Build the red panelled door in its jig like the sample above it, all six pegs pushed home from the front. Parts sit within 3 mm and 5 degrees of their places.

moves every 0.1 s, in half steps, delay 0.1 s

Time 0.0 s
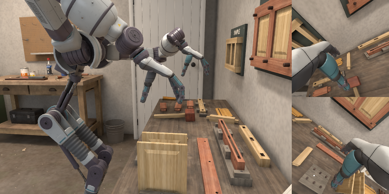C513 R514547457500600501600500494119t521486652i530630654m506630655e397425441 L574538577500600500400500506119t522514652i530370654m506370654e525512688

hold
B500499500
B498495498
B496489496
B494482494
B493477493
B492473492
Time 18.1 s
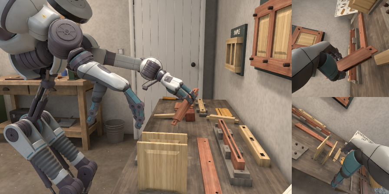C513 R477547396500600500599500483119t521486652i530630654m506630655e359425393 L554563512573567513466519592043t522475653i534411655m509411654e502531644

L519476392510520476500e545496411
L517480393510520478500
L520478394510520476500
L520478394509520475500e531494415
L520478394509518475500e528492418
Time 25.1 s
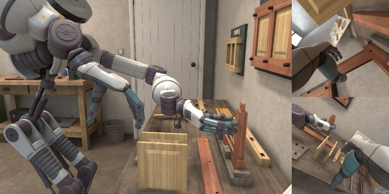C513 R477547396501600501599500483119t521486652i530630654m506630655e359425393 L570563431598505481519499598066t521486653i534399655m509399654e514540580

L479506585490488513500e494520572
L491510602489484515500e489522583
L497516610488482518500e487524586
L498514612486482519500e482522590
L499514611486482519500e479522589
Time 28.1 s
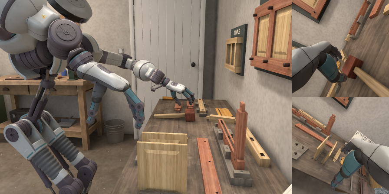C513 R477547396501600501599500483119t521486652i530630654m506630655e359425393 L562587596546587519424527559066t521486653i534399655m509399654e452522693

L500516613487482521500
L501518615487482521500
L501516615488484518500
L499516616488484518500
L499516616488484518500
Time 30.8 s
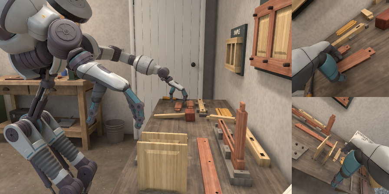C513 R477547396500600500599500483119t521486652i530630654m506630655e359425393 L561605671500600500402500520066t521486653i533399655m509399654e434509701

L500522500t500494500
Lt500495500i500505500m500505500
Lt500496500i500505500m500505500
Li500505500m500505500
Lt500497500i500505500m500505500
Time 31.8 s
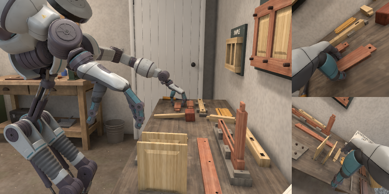C513 R477547396500600500599500483119t521486652i530630654m506630655e359425393 L561609671500600500402500520047t522477653i534409655m509410655e435510701

Lt502474494i499513497m499512496
hold
L500498500t502475494i499515497m500513496
L500488500
L500472500
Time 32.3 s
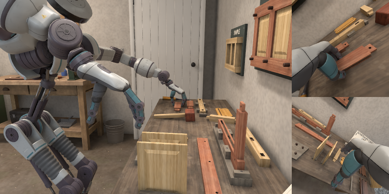C513 R477547396500600500599500483119t521486652i530630654m506630655e359425393 L561609671500600500402500520042t522473653i534411654m509412654e435510701

L500452500i498514497
L500438500
L500438500
L502450499
L500470500
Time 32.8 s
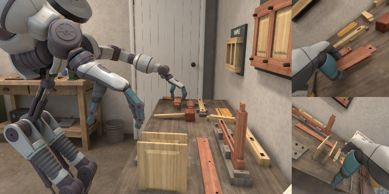C513 R477547396501600500599500483119t521486652i530630654m506630655e359425393 L561595671500600500402500520042t522474653i534411654m509412654e431506702

L500490500
hold
hold
L500494485501504497500
L501490462503508492500
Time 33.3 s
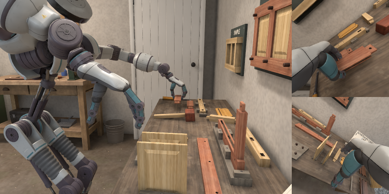C513 R477547396500600500599500483119t521486652i530630654m506630655e359425393 L561594671500600500402500520042t522474653i534411654m509412654e431506702

L504482433509512485500
L506476411512514482500
L507470393515518479500
L506470387515520479500
L507472384515520479500
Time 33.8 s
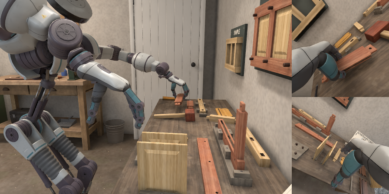C513 R477547396500600500599500483119t521486652i530630654m506630655e359425393 L563589651515598509406511533042t522474653i534411654m509412654e432506702

L507472384514520477500
L507472384516520476500
L506472387516520476500
L508472386514520477500
L508472386515522479500e548534480
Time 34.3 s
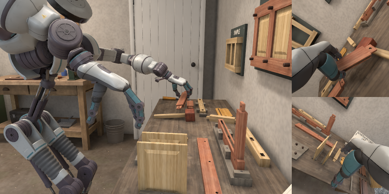C513 R477547396500600500599500483119t521486652i530630654m506630655e359425393 L566581622537591518417524551042t522474653i534411654m509412654e439512700

L506472387517522478500e551534476
L506472387516520476500e552540474
L506474387514520477500e554546468
L509474388514520477500e560548462
L509470388516520476500e561544459
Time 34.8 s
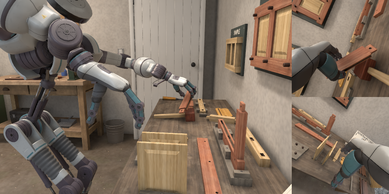C513 R477547396500600500599500483119t521486652i530630654m506630655e359425393 L569573590560577521435531570042t522474653i534411654m509412654e455525691

L507474388517520478500
L507474388517520478500
L507476388516520476500
L507474388516520476500
L508474390516520476500e562532441
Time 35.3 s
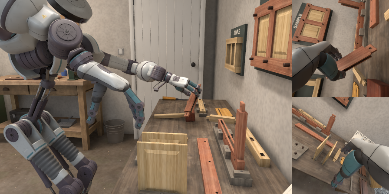C513 R477547396500600500599500483119t521486652i530630654m506630655e359425393 L571567564576562520453531583042t522474653i534411654m509412654e467535681

L510472389514520477500
L510474389515520479500
L508474390517522478500t503475494
L508474390516522476500e554516433
L508474390516520476500e555510431
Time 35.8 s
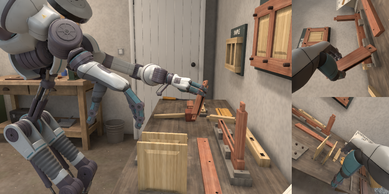C513 R477547396500600500599500483119t521486652i530630654m506630655e359425394 L574559536589543513475525593042t522474653i534411654m509412654e483543664

L510474389515520479500e555506429
L510476389515520479500e552504428
L510476391516520476500e548500430
L509476392516522476500
L510474391517522478500
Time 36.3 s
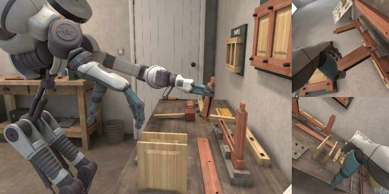C513 R477547396500600500599500483119t521486652i530630654m506630655e359425393 L577551504598520499498513599042t522474653i534411654m509412654e499544641

L510474391515520479500
L512476395515520479500e542478426
L515486407514518481500
L523494425511514485500
L529518451507510491500
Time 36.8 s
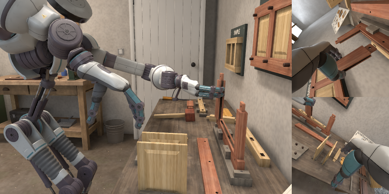C513 R477547396500600500599500483119t521486652i530630654m506630655e359425393 L580546480599505487513501599042t522474653i534411654m509412654e507541626

L535528474
L531530491
L523520499
L512510502
hold
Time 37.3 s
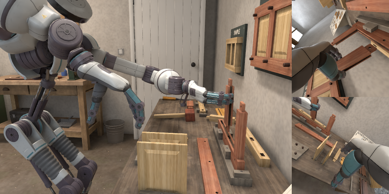C513 R477547396500600500599500483119t521486652i530630654m506630655e359425393 L587552475599502484516498599042t522474653i534411654m509412654e508544619

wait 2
L500500500
hold
L502498499
hold
L500498500
hold
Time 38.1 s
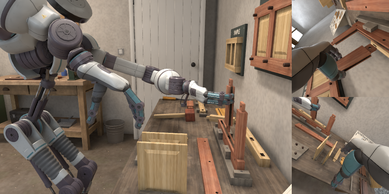C513 R477547396500600500599500483119t521486652i530630654m506630655e359425393 L587551475599502484517498599042t522474653i534411654m509412654e508544619

hold
L502508499504502498500
L504516498
L504522500504502498500
L502526499504502500500
L502522499
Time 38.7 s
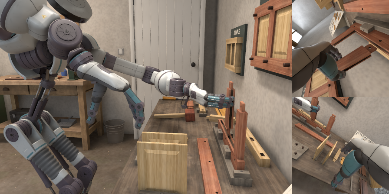C513 R477547396500600500599500483119t521486652i530630654m506630655e359425393 L588555475598502482518496598042t522474653i534411654m509412654e508545619

L500518500
L500518500e498508501
L500520500e497508499
L500524500
L500524500
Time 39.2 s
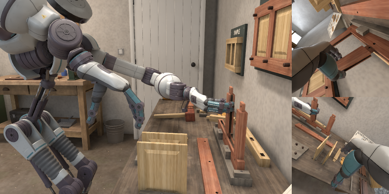C513 R477547396501600500599500483119t521486652i530630654m506630655e359425393 L588561475598502482518495598042t523474653i534411654m509412654e507547618

L498528501
L498524501
hold
L500506500
hold
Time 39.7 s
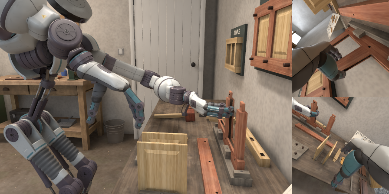C513 R477547396501600500599500483119t521486652i530630654m506630655e359425393 L588565475598502482518495598042t522474653i533411654m509412654e505551618

hold
Lt501481496i499510498m499509498
Lt500493499i500504499m500503499
L501504502t500501500i500499500m501500500
Lm501499500
Lt501500500i500499500m500499500
Lt501500500i500499500
Lt501502500i500497500m500497500
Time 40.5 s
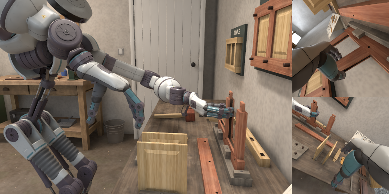C513 R477547396500600500599500483119t521486652i530630654m506630655e359425393 L588565475598502482518495598047t522476653i533409655m509410654e505551618

Lt500506500i500493500m500492500
Lt500510500i500490500m500487500
Lt499508500m500491500
Lt500504500i500496500
Lt500501500
hold
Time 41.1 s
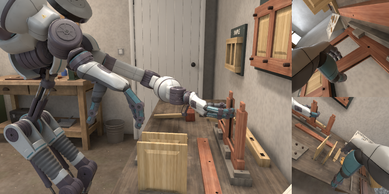C513 R477547396500600500599500483119t521486652i530630654m506630655e359425393 L588565475598502482518495598066t521485653i533399655m509398654e505551618

hold
L500498500
hold
L496496500
L481496502
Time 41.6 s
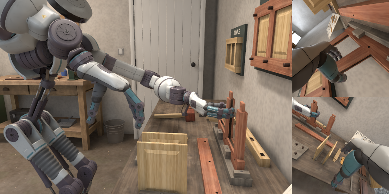C513 R477547396500600500599500483119t521486652i530630654m506630655e359425393 L588565475598502482518495598067t522486653i533399655m509398654e505551618

L466494506
L450492515
L444492526498498501500
L455496547494494507500e481504547
L471504569490488513500e474506557
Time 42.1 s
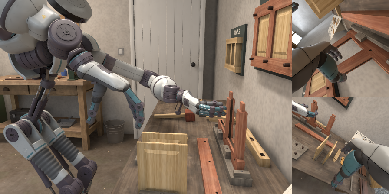C513 R477547396501600501599500483119t521486652i530630654m506630655e359425393 L577564479598503483517496598067t522485653i533399655m509398654e502552625

L489510592487484516500e466508569
L499516605484482520500e458510574
L506516612484480520500
L509514613485480521500
L506518612485480521500
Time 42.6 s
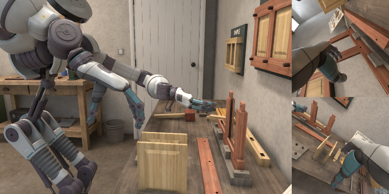C513 R477547396501600501599499483119t521486652i530630654m506630655e359425393 L576567504598517496503509600067t522485653i533399655m509398654e492553644

L508514612484480520500e454492572
L506518612484478520500e455488569
L509516613483478522500e455482567
L506518612483480522500e452480566
L508514612485480521500
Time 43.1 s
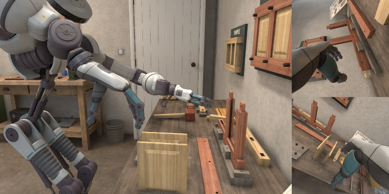C513 R477547396501600501599500483119t521486652i530630654m506630655e359425393 L577572531594535508484520597067t522485653i533399655m509398654e483551658

L506516612485480521500
L509516613485480521500
L509518613485480521500e453464557
L510516615485480521500e455458554
L510516615485478521500e455456552
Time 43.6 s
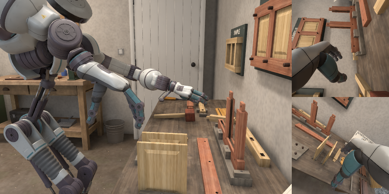C513 R477547396501600501599500483119t521486652i530630654m506630655e359425393 L579576560583553517464528589067t522485653i533399655m509398654e471544674

L507518614485480521500e454460546
L509516613485480521500e457456542
L509518613485480521500e458456540
L510516615485480521500e459456537
L510518615483480522500e461458532
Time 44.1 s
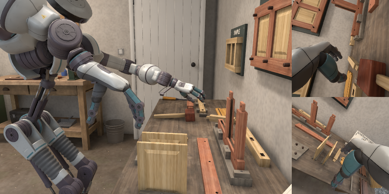C513 R477547396501600501599500483119t521486652i530630654m506630655e359425393 L581582592566572522441531575067t522485653i533399655m509398654e457530688

L510518615483480522500e462458529
L510516615485480521500e467460525
L508518616485480521500e470462521
L510518615485480521500
L511516617485480521500
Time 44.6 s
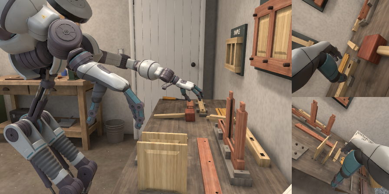C513 R477547396501600501599500483119t521486652i530630654m506630655e359425393 L582586619549585522425528561067t522485653i533399655m509398654e450522694

L511520617485480521500
L511518617485480521500
L511518617483480522500
L511518617483480522500
L509520618485480521500
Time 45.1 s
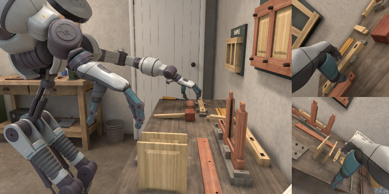C513 R477547396501600501599500483119t521486652i530630654m506630655e359425393 L584592652526595515411518541067t522485653i533399655m509398654e445516697

L509518618485480521500
L510518615485478521500
L511518613485480521500e518506490
L510518605486482519500e528506488
L507514582490486513500e524510490
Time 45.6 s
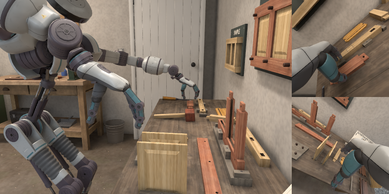C513 R477547396501600500599500483119t521486652i530630654m506630655e359425393 L586596678508600505403506525067t522485653i533399655m509398654e448517696

L504510555493490509500e516510491
L501506528498494505500
hold
hold
hold
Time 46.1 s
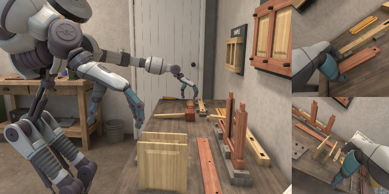C513 R477547396500600500599500483119t521486652i530630654m506630655e359425393 L586598691500600500401500517067t522485653i533399655m509398654e451519694

L504518500
L506536499
L506550498
L504546498t500498500i500502500m500502500
L500532500t500495500i500505500m500505500
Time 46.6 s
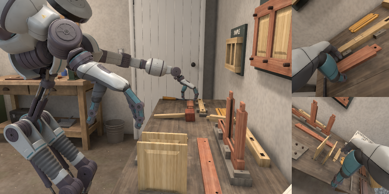C513 R477547396500600500599500483119t521486652i530630654m506630655e359425393 L587604690500600500401500517067t522485653i533399655m509398654e453521692

L498516501t500495500
Lt500495500i500505500m500505500
Lt500496500i500505500m500505500
Lt500496500i500505500m500505500
Lt500496500i500505500m500505500
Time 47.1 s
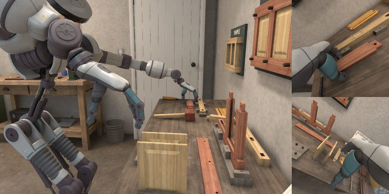C513 R477547396501600500599500483119t521486652i530630654m506630655e359425393 L587608690500600500401500517054t522480653i533405655m509405654e454523692

Lt500496500i500505500m500505500
Lt499496500i500501500m500505500
Lt499501500m500501500
Lt500491499i500505499m499504499
Lt501481496i499510498m499508497
